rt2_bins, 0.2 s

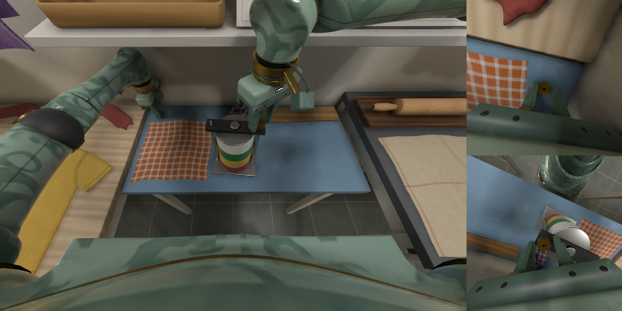R 409 -66 219, 1 1 -100, -57 82 0, 36. L 637 306 15, 0 0 -100, 100 -1 0, 24. Base. Camera 161 0 504, 48 0 -88, -1 -100 0

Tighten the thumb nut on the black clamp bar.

0 128 128 128 128 128 128 171 128 128 128 128 128 128 222 128 128 128
